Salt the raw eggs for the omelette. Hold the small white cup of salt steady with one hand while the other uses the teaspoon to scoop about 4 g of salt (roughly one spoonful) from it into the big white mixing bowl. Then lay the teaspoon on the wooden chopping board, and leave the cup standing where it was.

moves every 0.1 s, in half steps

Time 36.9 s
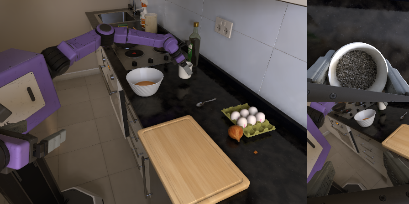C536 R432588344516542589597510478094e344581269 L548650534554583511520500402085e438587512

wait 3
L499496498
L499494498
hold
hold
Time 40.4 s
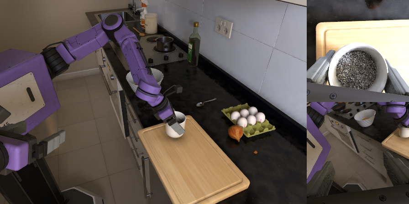C536 R432589344516542589597510478094e344581269 L523649411555583508515500401085e459567476

L498532500
L500518502
L498508501
hold
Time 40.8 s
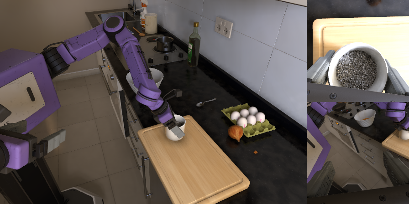C536 R432588344516542589597510478094e344581269 L523652412555583508515500401085e460569474

hold
L498500501500500500500
L500502502500500500510
hold
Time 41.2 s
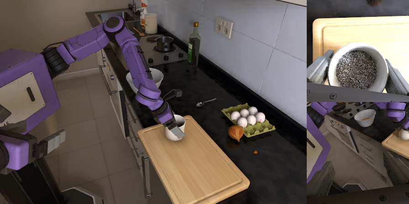C536 R432589344516542589597510478094e344581269 L523652412555583508515500401094e460569474

L500502500
hold
R501502502 L498498500
R516512512500506498500 L492486498
R534526529503510497500 L484470498
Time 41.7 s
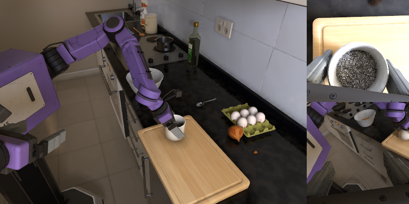C536 R432589345517542589597509477094e345581269 L523652412555583508515500401094e460569475

R557544548503518495500 L474448496
R574556560506524493500 L467434499
R585564569506528491500 L473416508500498498500
R587566569506528491500 L486410525503494497500
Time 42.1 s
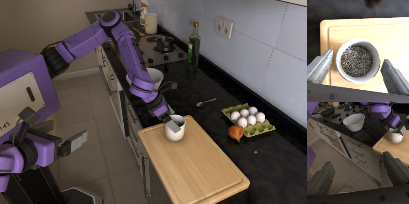C536 R444598354529539587594507466094e352582270 L518641411555583508515500401094e456564478

R587568569506528491500 L516424553504488493500
R587566567506530491500 L546446576505484489500
R589566568506530491500e585516522 L568470596505480487500
R588566570506530491500e590512529 L577480600506480485500
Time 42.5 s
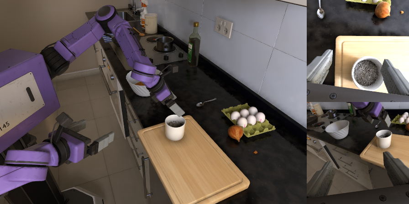C536 R459609366545534583587504451094e366583272 L524630423559579515523501403094e452561484

R588566570506530491500e594512536 L577490602508480485500
R587566567506530491500 L575498602508480485472
R585566567506528491500 L573504601506478485500
R586566565506528491500 L573512601506478485500
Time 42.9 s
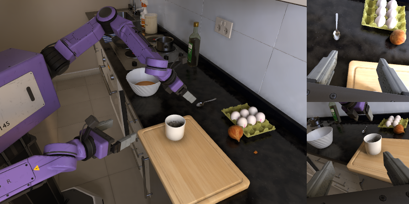C536 R475621378560528575578502437094e384584280 L537629440563574525535502406066e451563488

R587566565506530491500e605492588 L573520599506480485500
R587566565504530491500 L572526599506482485500
R587568565504530491500 L570534596506482485500
R584566563504528491500 L567538592506482485500
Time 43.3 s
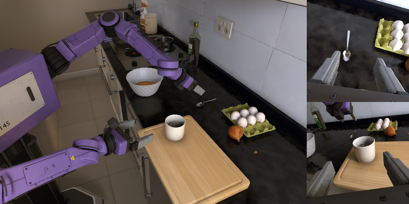C536 R490633390573522565566500425094e401585296 L550633458565567535546501411066e453568489

R571556556506526491500 L558536577505484487500
R556544544504520493500 L544530559504488491500
R531524526 L525516535504492493500
R514510509500506498500 L509506514
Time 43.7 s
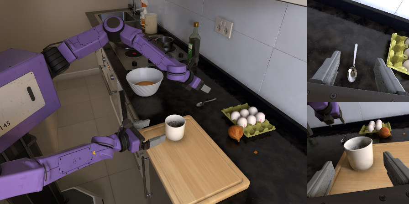C536 R501641399581518556557500418094e410593309 L558639470566562542554500416066e456573487

L501500502500500498500
L499498498
hold
L502502500500500500462
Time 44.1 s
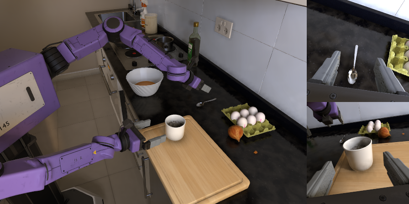C536 R501641399582517555556500417094e410593310 L559639470567561542554500416066e456573487

L513514507
L525530514
L542548524
R500500500 L554562531
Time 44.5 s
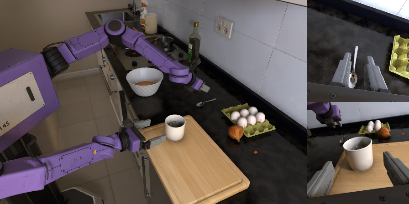C536 R501641399582517555556500417094e410593310 L562643472566562543554500416028e458576485

L561572537
L559574536
L545564527
L529552517
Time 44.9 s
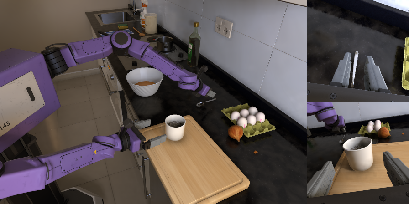C536 R501642399582518555556500417094e410593310 L573656479566562543554501416028e463586477

L515542508
L507538504
L504532501
L502526500500502500500
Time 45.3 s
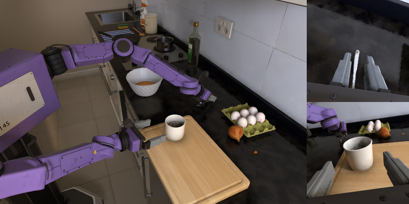C536 R501641399582517555556500417094e410593310 L575663480566562543554500416028e465592474

L500516500
hold
hold
L500500502
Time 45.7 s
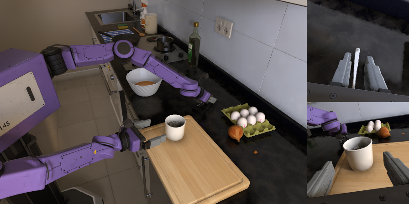C536 R501641399582517555556500417094e410593310 L575665480567562542553500415028e465593473

L500500500500500500479
hold
hold
L500500500500500500497
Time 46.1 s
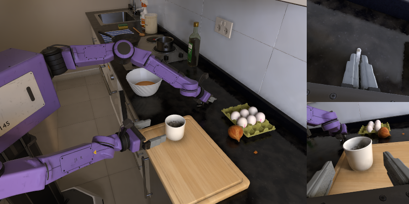C536 R501641399582517555556500417094e410593310 L575665480567562542553500415007e465594473

L500498502
L500484500
L500468500
L500456500
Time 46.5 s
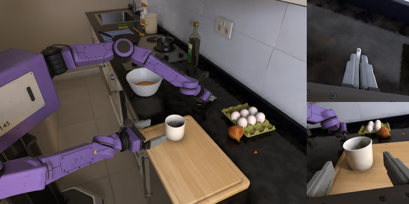C536 R501642399582517555556500417094e410593310 L575662480567562542553500415007e465592474

L498456500
L498468500
hold
hold
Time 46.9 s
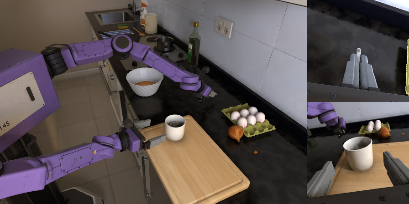C536 R501641399582517555556500417094e410593310 L575657480567562542553500415007e464589476

hold
hold
L478500497500492500500
L456500496500482500500
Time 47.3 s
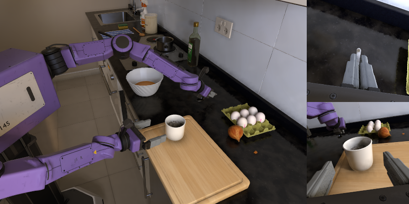C536 R501642399582517555556500417094e410593310 L573657480566562543555500416007e464588476

L424498493500472500500
L403498492500464500500
L390498489500460500500
L387500490500456500500
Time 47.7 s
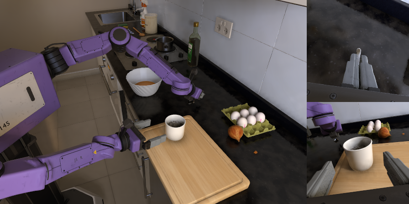C536 R501641399582517555556500417094e410593310 L554657478554562557573500432007e461580480

L385500490500456500500
L387502490500456500500
L389504491501458502500
L397510491501462502500
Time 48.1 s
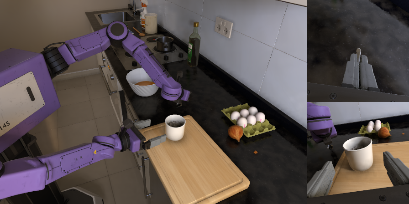C536 R501641399582517555556500417094e410593310 L537657477540562568586499449007e460576481

L424522493501470502500
L452534495500482500500
L480536497500490500500
L492532498
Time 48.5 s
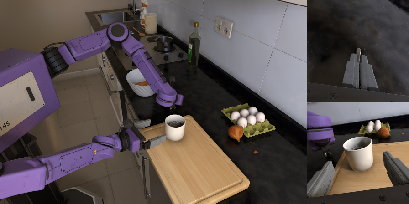C536 R501641399582517555556500417094e410593310 L529663476533561572591500459007e461577479

L498520500
hold
hold
L500498500
hold
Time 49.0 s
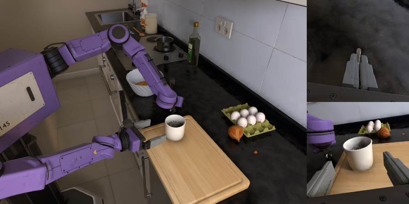C536 R501641399582517555556500417094e410593310 L529665476532561572591500459007e461578478

hold
hold
L500500500500500500526
hold
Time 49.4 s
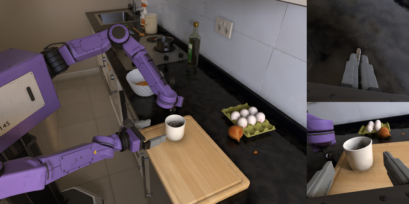C536 R501641399582517555556500417094e410593310 L529665476532561572591500459024e461578478

hold
hold
L498492500496500501500
L500476500488500506500
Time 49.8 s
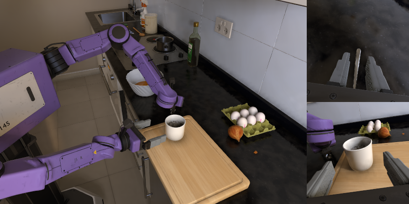C536 R501642399582517555556500417094e410593310 L529664476532562571591500459033e461578479

L500462502479500510519
L501454502470500514500
L501460504463500518500
L501474502459500519500
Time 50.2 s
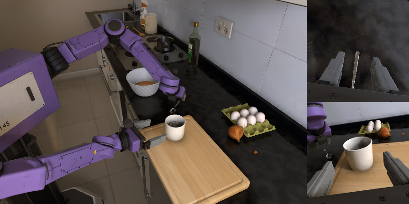C536 R501641399582517555556500417094e410593310 L529657476526577558591500459052e456575487

L501488502457500519500
L500498500457500519500
L500498500457500519500
L500498500457500519500
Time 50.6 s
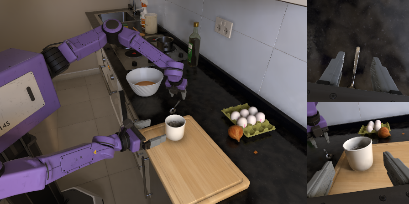C536 R501641399582517555556500417094e410593310 L529656476516592536591500459052e452577495

L500498500459500519500
L500496500459500519500
L499496498459500519500
L499496498457500519500
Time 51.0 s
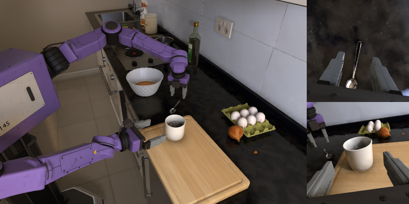C536 R501641399582517555556500417094e410593310 L529656476505599511591500459052e450580498

L499494498457500519500
L500494500457500519500
L500492500457500519500
L500492500457500519500
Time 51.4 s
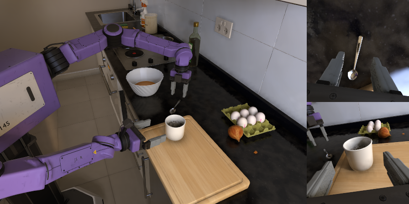C536 R501641399582517555556500417094e410593310 L529654476493599485591500459052e451583498

L500492498461500518500
L500492498468500515500
L499494498477500509500
hold
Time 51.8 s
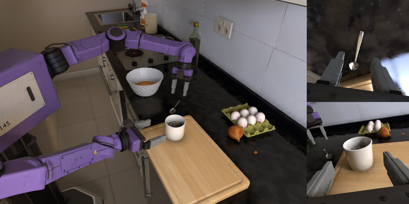C536 R501642399582517555556500417094e410593310 L529653476485593467591500459052e455586494

L498498500496500501500
hold
L500500500
hold
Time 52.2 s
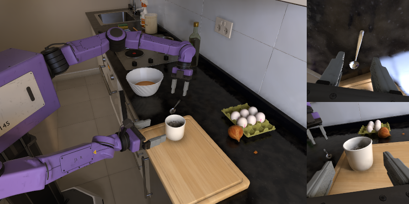C536 R501641399582517555556500417094e410593310 L529653476485593466591500459052e455586494

hold
R513510507
R527522517 L498502500500500500477
R545536529 L497516495
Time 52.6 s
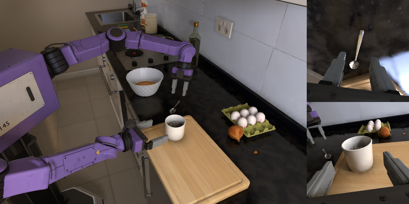C536 R504644401582517555556500417094e411595312 L529653476485593466591500459032e455586494

R555540535 L496534491
R561534539 L495548487
R559522538 L495550485
R557510538 L495546487
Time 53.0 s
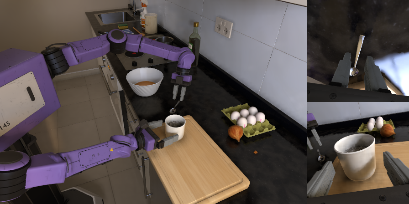C536 R514649407582517555556500417094e414603323 L528661473485593466591500459029e455589494

R553504537 L495538487
R546502531e504536561 L494530490
R537502525 L496524493
R524502514 L497514495
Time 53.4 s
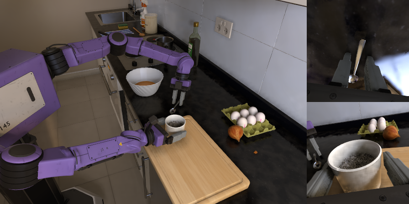C536 R523650413582517555556500417094e415610335 L528666472485593466591500459029e455591493

hold
hold
hold
R500500500500500500460 L499504498500500502478
R500500500500500500460
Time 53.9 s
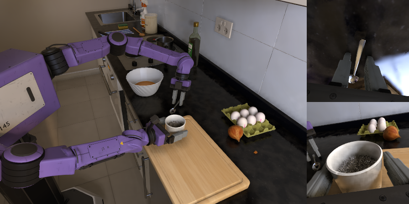C536 R523650413582517555556500417092e415610336 L527666472485593466591500459018e456591493

R500500500500500500460
R502500499500500500490
R502500499500500500490
R502500499500500500490 L500494500500502500497
